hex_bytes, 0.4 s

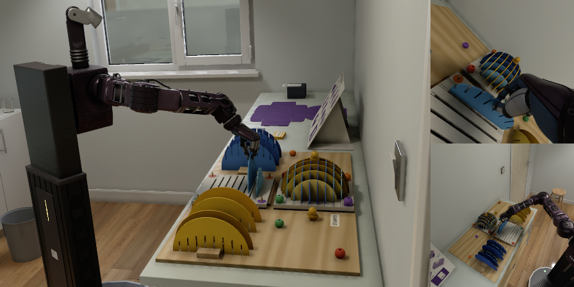R 86 539 1561, -1 100 -6, 97 -1 -24, 0, tips 18 33 104, 18 44 104, 5 33 54, -8 32 49, -18 32 46. Base. Camera 683, -2 30 95, 100 6 0

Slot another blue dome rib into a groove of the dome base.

80182386B8777EE814FFF800800800800800800800800800800800800800800800800800800
